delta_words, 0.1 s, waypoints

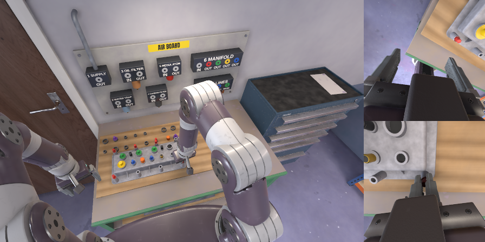R 2 777 404, -8 98 18, 91 0 41, 11. L -381 682 249, 0 100 0, 83 0 56, 94. Base. Camera 849, 0 76 65, 100 0 0

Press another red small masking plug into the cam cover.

R up 1 cw 1 open 15 L right 1 tipaway 0 B500499500
